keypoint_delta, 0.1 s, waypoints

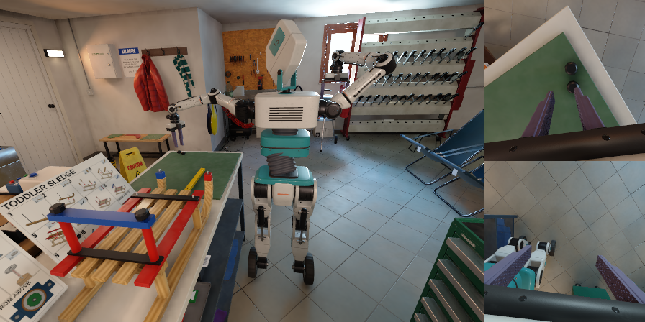R 576 236 1448, 0 100 0, 98 0 -17, 128. L -477 511 1507, 1 100 -1, 56 0 83, 40. Base. Camera 602, -2 40 92, 100 4 0

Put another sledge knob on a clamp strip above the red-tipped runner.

R500500499501500500501500500 L495519525494500505502500500 B500500500
